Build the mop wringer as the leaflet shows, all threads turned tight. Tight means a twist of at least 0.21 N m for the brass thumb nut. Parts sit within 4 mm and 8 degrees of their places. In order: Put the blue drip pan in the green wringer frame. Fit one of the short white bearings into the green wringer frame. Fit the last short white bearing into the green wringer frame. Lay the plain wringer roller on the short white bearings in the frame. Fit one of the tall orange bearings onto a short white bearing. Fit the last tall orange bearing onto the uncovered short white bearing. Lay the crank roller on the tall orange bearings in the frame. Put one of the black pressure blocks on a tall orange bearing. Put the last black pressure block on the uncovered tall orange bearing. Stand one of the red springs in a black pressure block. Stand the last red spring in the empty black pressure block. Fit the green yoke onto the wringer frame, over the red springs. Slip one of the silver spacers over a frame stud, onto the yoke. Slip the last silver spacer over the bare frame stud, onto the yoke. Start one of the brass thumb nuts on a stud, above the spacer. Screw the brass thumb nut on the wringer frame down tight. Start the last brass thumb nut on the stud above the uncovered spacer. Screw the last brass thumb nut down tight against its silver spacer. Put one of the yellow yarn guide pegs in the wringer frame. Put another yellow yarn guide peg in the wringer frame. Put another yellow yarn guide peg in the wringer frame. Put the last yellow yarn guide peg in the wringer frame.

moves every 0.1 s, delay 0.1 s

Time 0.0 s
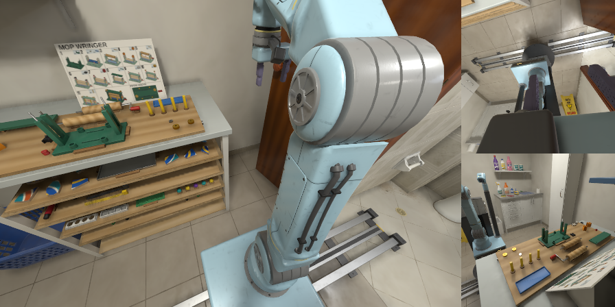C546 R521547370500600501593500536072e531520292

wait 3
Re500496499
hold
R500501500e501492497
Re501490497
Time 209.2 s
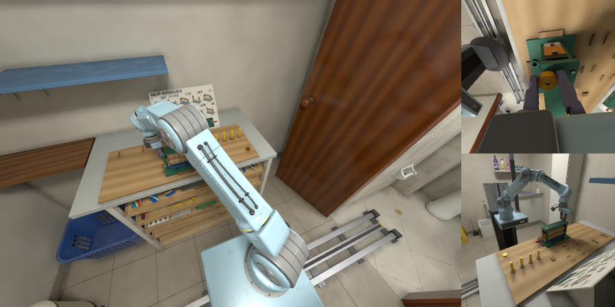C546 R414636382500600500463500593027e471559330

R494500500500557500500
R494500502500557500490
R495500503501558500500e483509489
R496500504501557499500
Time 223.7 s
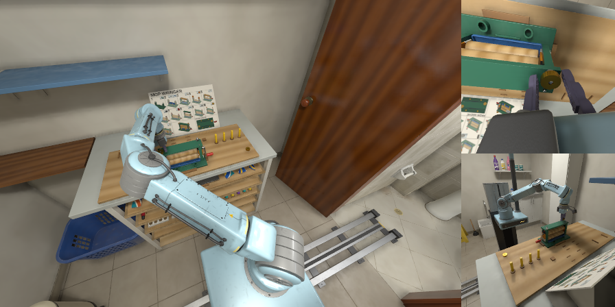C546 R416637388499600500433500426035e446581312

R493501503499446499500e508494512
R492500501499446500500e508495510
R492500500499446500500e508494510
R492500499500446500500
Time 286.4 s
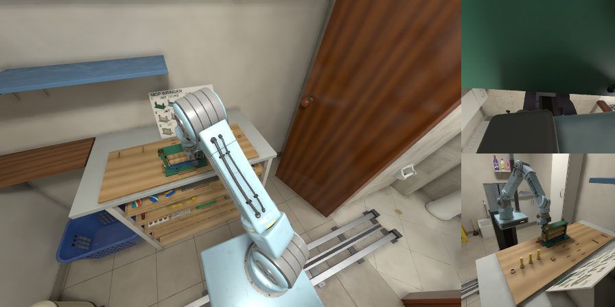C546 R447651391490598514580500560021e483548329

R500462500
R500460502
R503464505499498500504
R511475516499492500500e511496504
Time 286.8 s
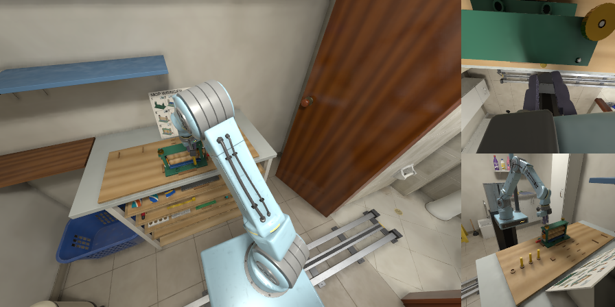C546 R447635391489598515580500560021e488542323

R520486527498485499500
R525496535497479498500
R527504536497475498500
R528509537498473497500
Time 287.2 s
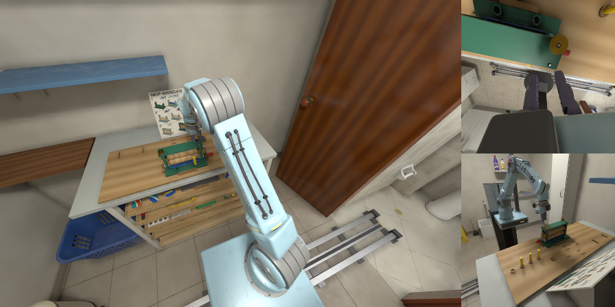C546 R454627401489599510567500575025e493543330

R527511537498473497500
R527512536498473497500
R528512536499473497500
R527512536500474497500
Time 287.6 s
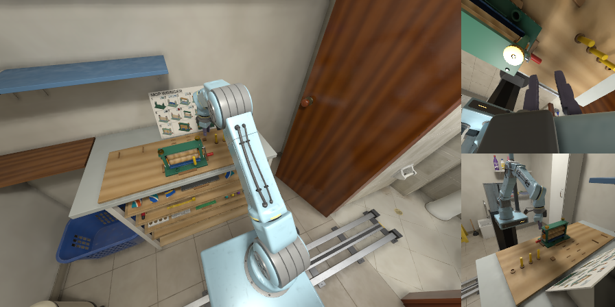C546 R467632417491600502531500595025e500553345

R527512536500473497500
R528514537500473497500
R527516536500474497500
R524520533500477497500
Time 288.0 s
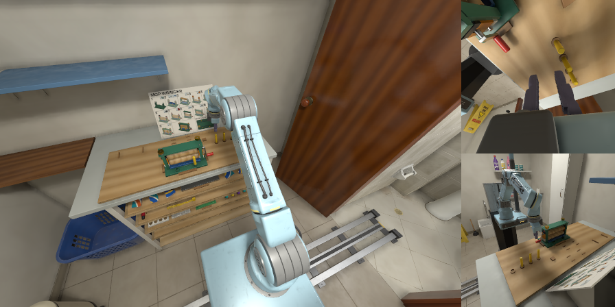C546 R479637433496600500492500600025e506566359

R522524530501480497500
R516524521501487498500
R507518510
R502510503500499500500
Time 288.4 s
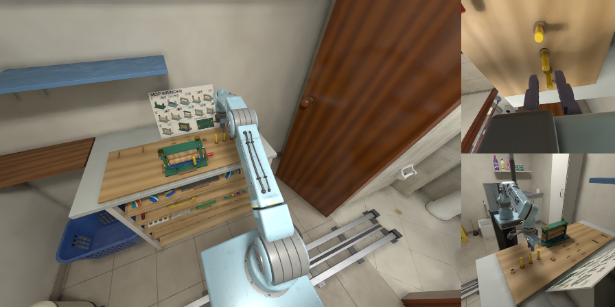C546 R488646445500600500464500593025e510582368

hold
hold
hold
hold
R500509500
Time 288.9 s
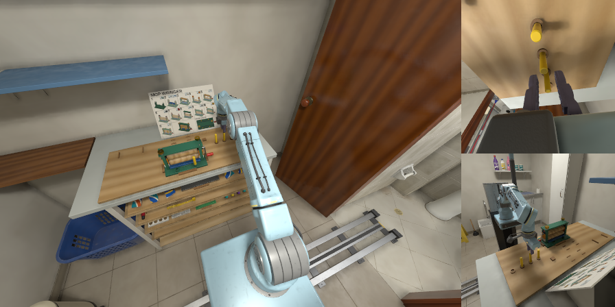C546 R488649446500600500463500593025e510584369

R500517500
R500518501
R499513502
R499507502
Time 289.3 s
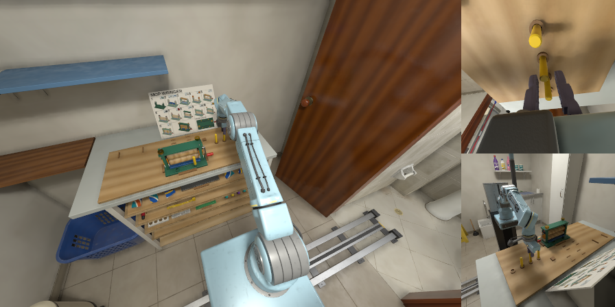C546 R488654447500600500463501593025e510586370

hold
hold
R500500500500500500475
R500500500
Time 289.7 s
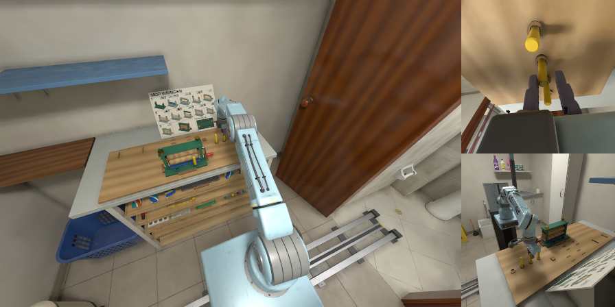C546 R488656447500600500463500593025e510588371

hold
hold
hold
hold
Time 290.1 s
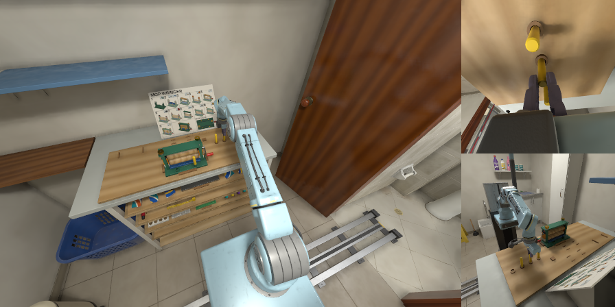C546 R488656447500600500463500593013e510588371

R500486500
R500472500
R498462499501498500500
R493460496500496500500
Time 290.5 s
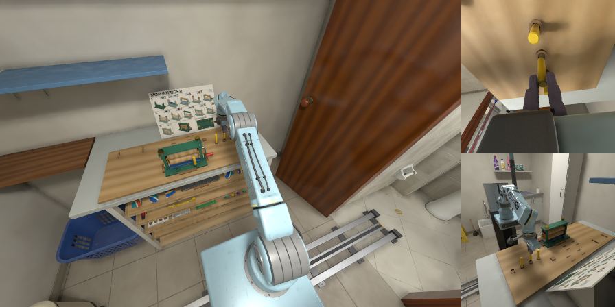C546 R488648447500600500463500593013e510586370

R480462487500487500500
R469468479500478500500
R461475473500473500500
R459481472499472500500
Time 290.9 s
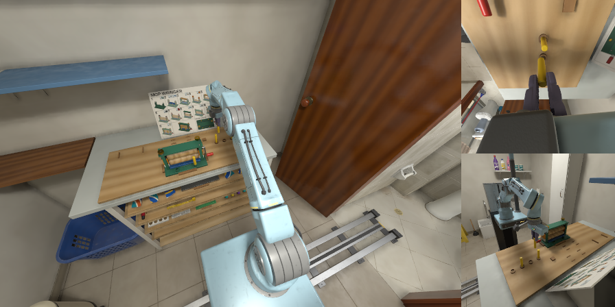C546 R478633440500600501442500582013e507576365

R458485472499472500500
R458487472500472500500
R458489471500472500500
R458491471499472500500
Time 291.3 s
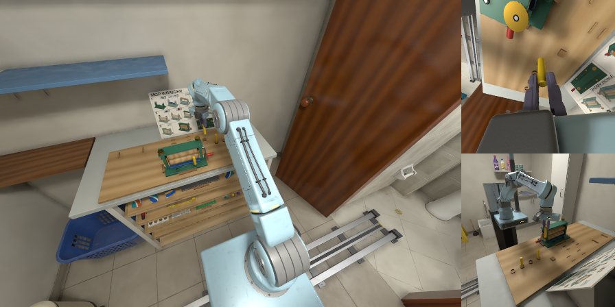C546 R460626428500600500413500550013e500568358

R458498472499474500500
R462506475500479500500
R474520483500487501500
R489532492500495501500
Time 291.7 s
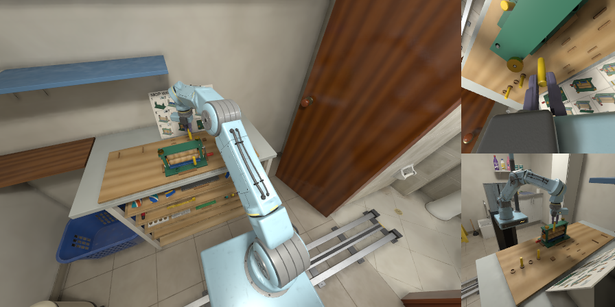C546 R443627416500600500401500517013e493565352

R498539498
R499538500
R500531500
R501524500
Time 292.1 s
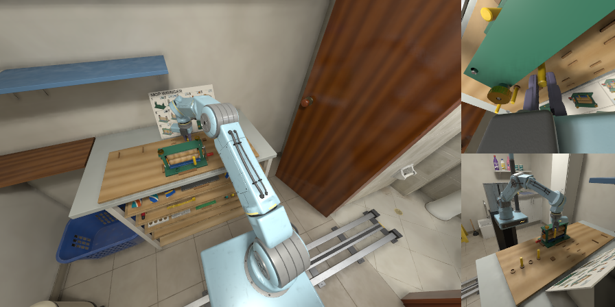C546 R441643415500600500401500515013e491569354

R500512500500500500500
R500504500
hold
hold
hold
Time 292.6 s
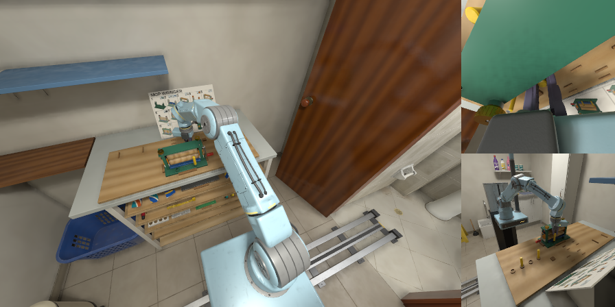C546 R441648415500600500401500515013e491571356

hold
R501502500
R502504500
R502505499
R501505499500500501500
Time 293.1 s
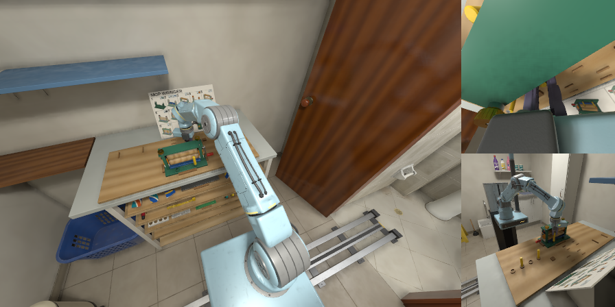C546 R442649415500600500401500515013e491571356

R500505500
R500506501
R500506500
R500507500e495502499
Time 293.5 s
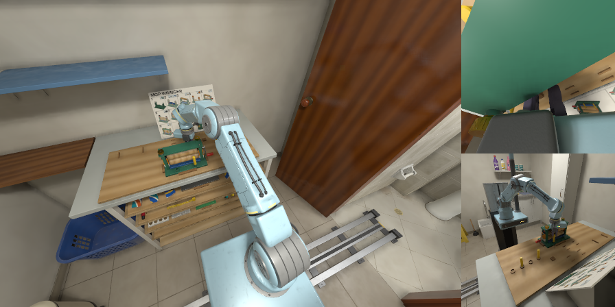C546 R442651415499600500401499515013e492572356

R500508500e495503499
R500509500e497504501
R500510500
R500511500
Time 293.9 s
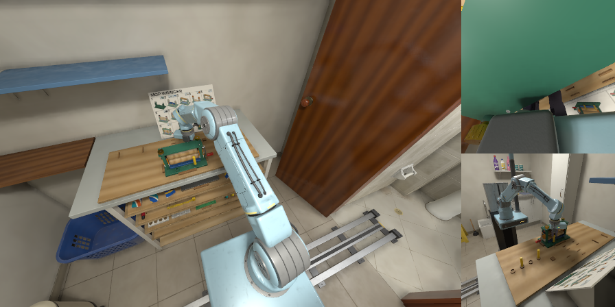C546 R442652415499600500401499515013e490572356

R500511500
hold
R500508500
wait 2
R500506500
R500503500
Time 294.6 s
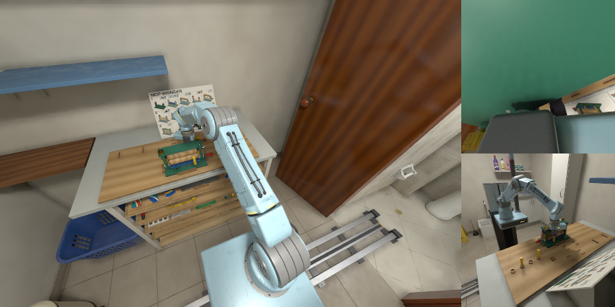C546 R442653415499600501401499515013e490572356

R500501500
R500499500
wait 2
R500499500500500500510
R500499500500500500508
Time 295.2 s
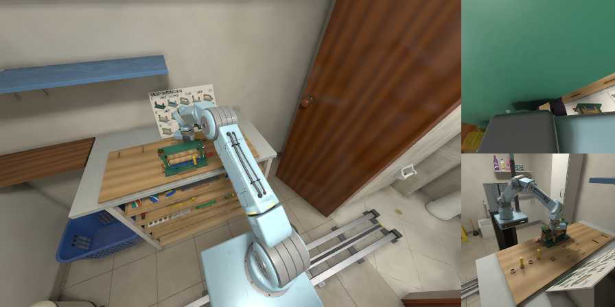C546 R442653415499600500401499515013e490572356

hold
hold
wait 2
R501499500
R503497500
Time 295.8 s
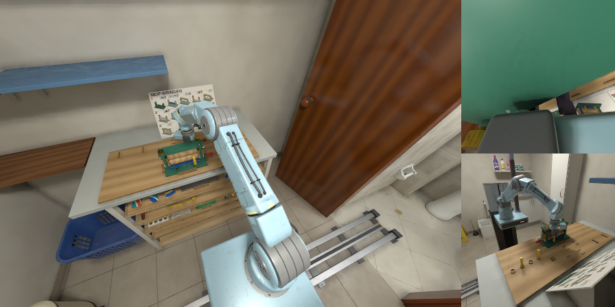C546 R442653415499600500401499515021e490572356

R503487500
R501476500
R500467500
R500463500
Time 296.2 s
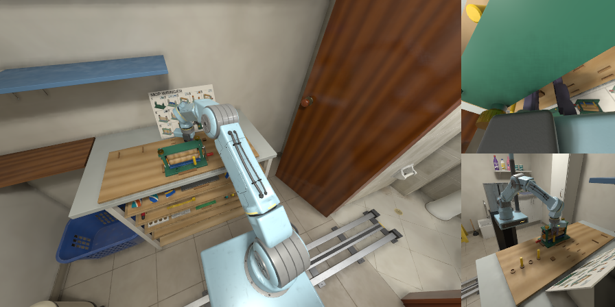C546 R443647415499600500401499515021e492569355

R500460500
R501461501500501499504
R506468506500504499500
R513477512500509500500
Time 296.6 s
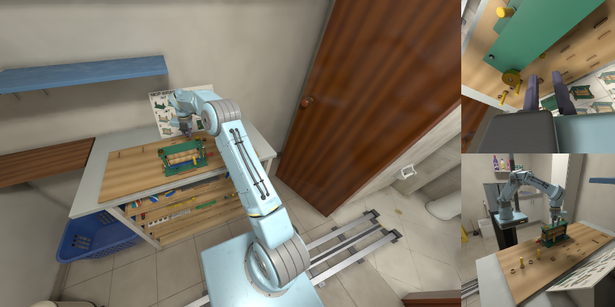C546 R443630415500600500401499515021e492564352

R522490518500516500500
R527504522500522500500
R528513524500525500500
R529516524500526500500
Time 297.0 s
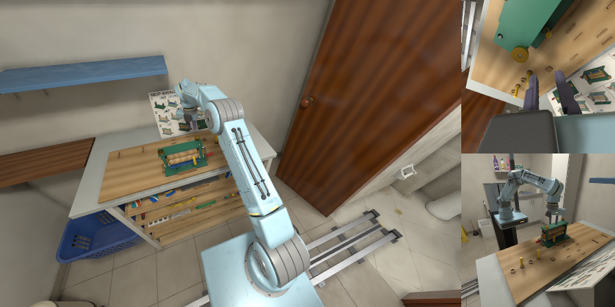C546 R451625422500600500407499537025e495565354

R528517523500526500500
R528519523500526499500
R526521522500526499500
R525523521500526500500
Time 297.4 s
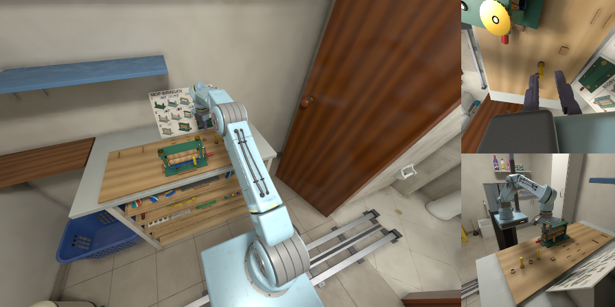C546 R464633432500600500428500570025e499572360

R524526520500525500500
R521527517500521500500
R514524511501514500500
R507518505501506500500
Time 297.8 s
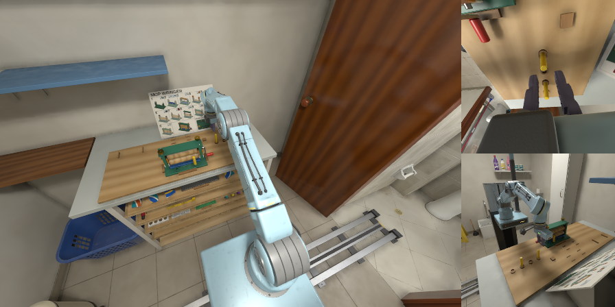C546 R474644441500600499458501591025e502581366

R502510501
hold
R500500500500500500500
hold
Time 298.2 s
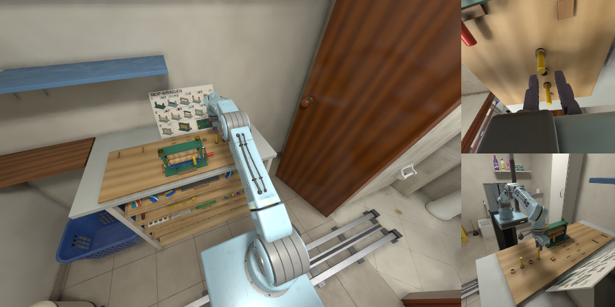C546 R476649442500600500463500593025e503583367

R500501500
R499509498
R499517496
R499518498
R499513502
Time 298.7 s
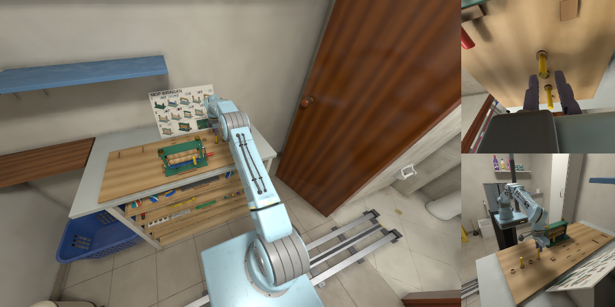C546 R475653441500600500463500593025e503583367

R499508502
hold
hold
hold
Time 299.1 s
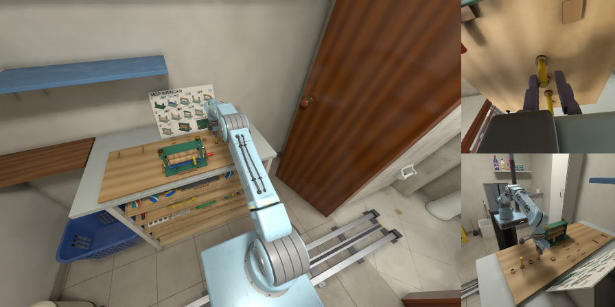C546 R475656442500600500463500593025e503586368

R500500500500500500475
hold
hold
hold
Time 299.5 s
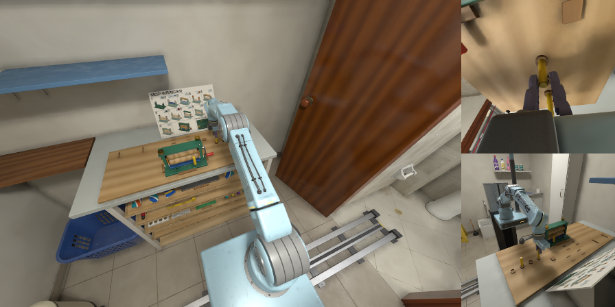C546 R475656442500600500463500593014e503585368

hold
hold
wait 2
R500488501
R499475500
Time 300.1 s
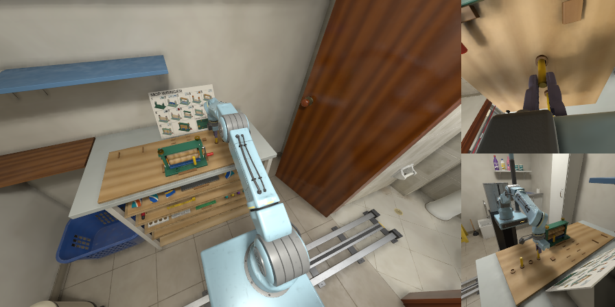C546 R475656442500600500463500593013e503585368

R492465495500496500500
R483463489500491500500
R471467483499485500500
R464474478499480500500
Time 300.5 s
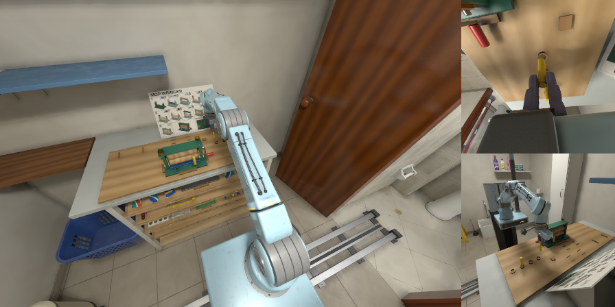C546 R470641439500600500455500589013e501579365

R459480475500476500500
R458481473500475500500
R458484474500476500500
R458486475499477500500
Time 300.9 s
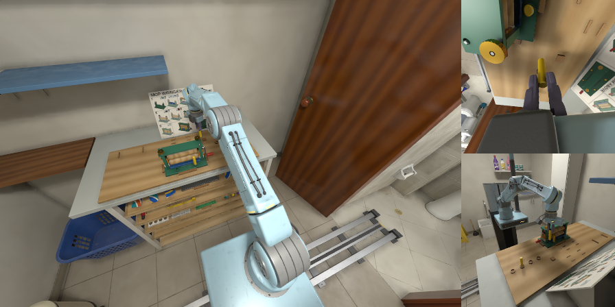C546 R452632428500600500427500568013e494573358

R457485473499476500500
R457486473500476500500
R457488473500476501500
R458492474500478501500
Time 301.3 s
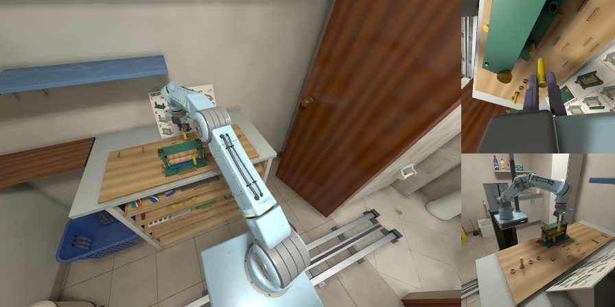C546 R434626416500600500407500537013e485572353

R461501477500483500500
R469512481500489500500
R482524488499494500500
R494532495
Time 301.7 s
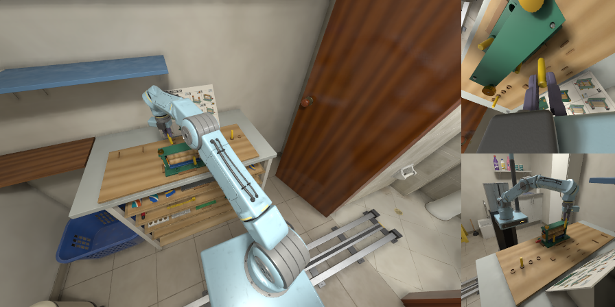C546 R420627407500600500401500517013e477575349

R499536500
R500536500
R500528500
R501521500
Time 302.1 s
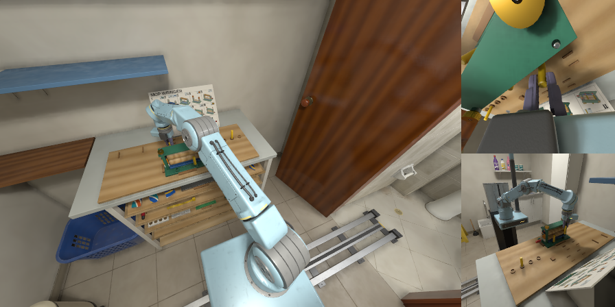C546 R418643406500600499401500515013e476578350

R500511500
hold
hold
hold
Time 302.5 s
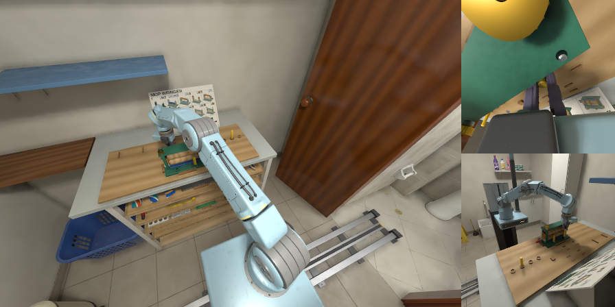C546 R418647406500600499401500515013e476580351

R501500500
R501502499501500500500
R502504498501500501500
R501505498
R501505499
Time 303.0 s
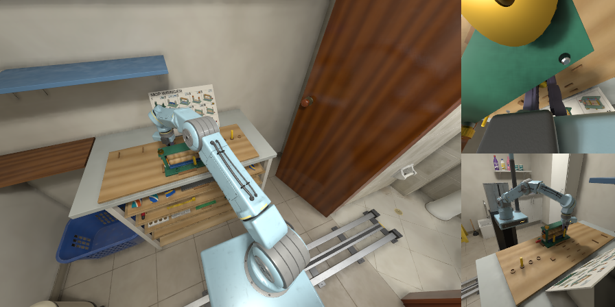C546 R419648405499600500401499515013e477578351

R500506500
R500506500
R500506500
R500506500
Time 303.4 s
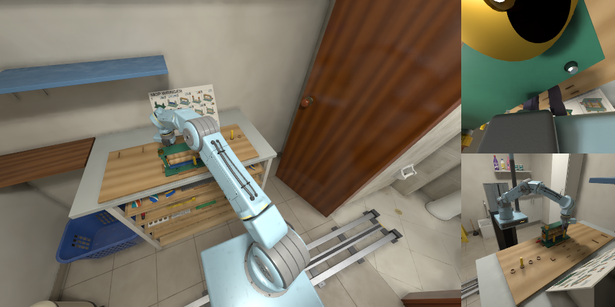C546 R419650405499600500401499515013e477579351

R501507500
R501508500
R501509500
R500510500
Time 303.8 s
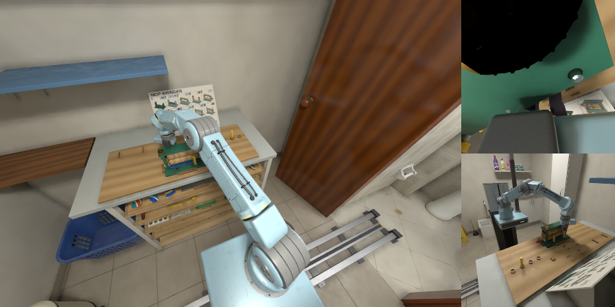C546 R419652405498600500401498515013e477579351

R500510501
R501509500
R501508500
hold
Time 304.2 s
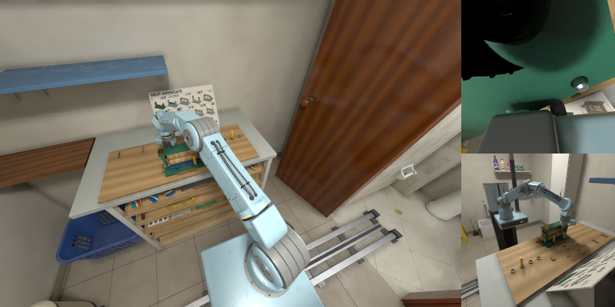C546 R419653405498600501401498515013e476580352

hold
R501506501
R501503501
R501501501
R501499500
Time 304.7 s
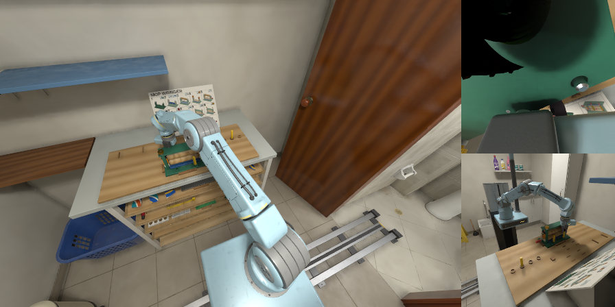C546 R419653405499600500401498515013e477580352

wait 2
R501499500500500499510
R501499500500500499508
hold
R500499500500500500500
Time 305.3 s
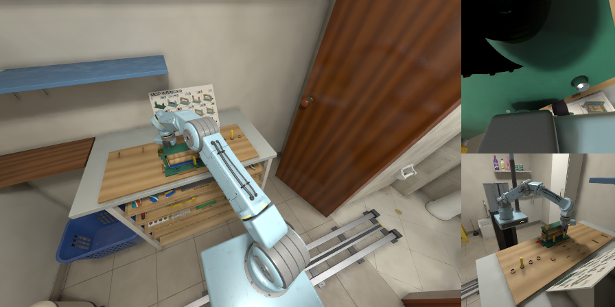C546 R419653405499600500401499515019e476580351

hold
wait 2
R501500500
R503497500
R502486500
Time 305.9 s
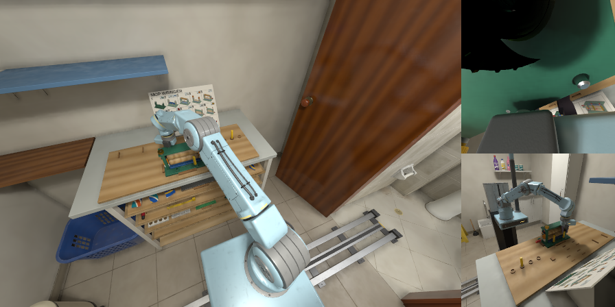C546 R419653405499600500401499515021e477580351

R501475500
R500466500
R500461500
R500458500
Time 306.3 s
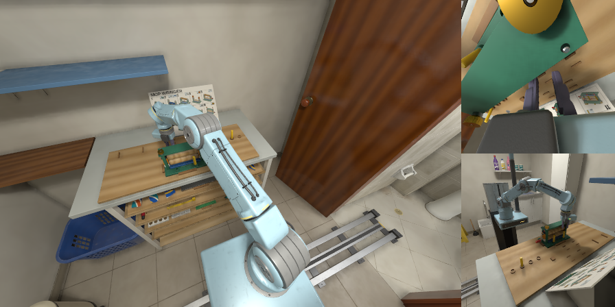C546 R420641405499600500401499515021e478575350

R501460501500500500504
R509467505499503500500
R520476511498507500500
R532488518497514501500
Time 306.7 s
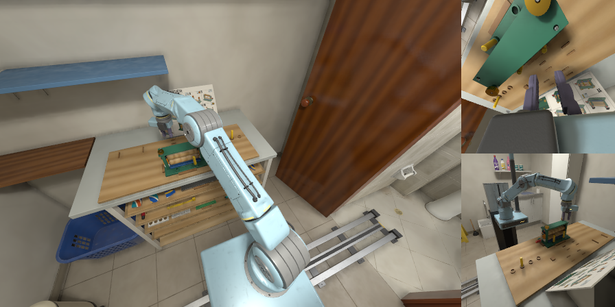C546 R423625406499600500402499518025e479571348

R541499522496521501500
R544508524495525501500
R542511523495526502500
R542513523495527503500
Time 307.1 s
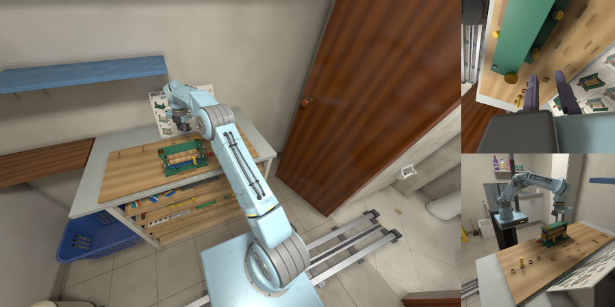C546 R439625416496600494412499548025e488569353

R543512523495527504500
R543513524496527504500
R541513523497526504500
R541513523497526505500
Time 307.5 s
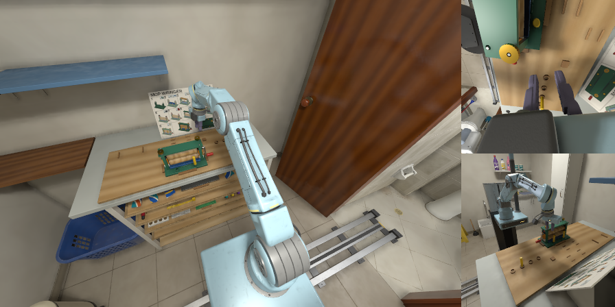C546 R458631427487599491438499579025e500570359

R542513524497526506500
R541513524498526506500e524504510
R541513524498527505500
R541513525499527505500
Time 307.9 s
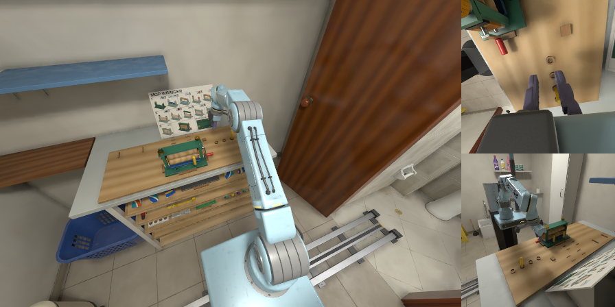C546 R476637437475597494474499597025e511571364

R541513525500525506500
R541516524500522505500
R537517522500516503500
R527518516500510502500
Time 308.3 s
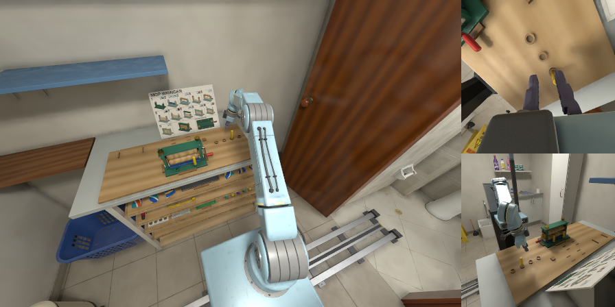C546 R493643448467594503509500600025e522575368

R515515508
R505509503
R501503501
hold
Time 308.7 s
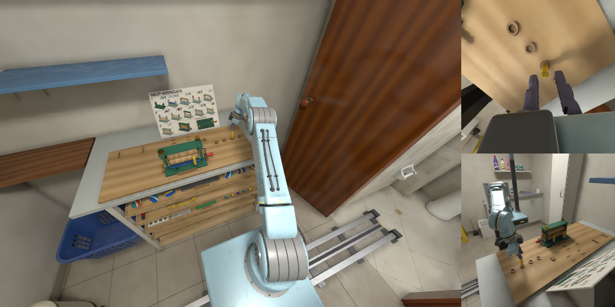C546 R499648452466594505515500599025e527581371

hold
R500509500
R501518500
R501520502
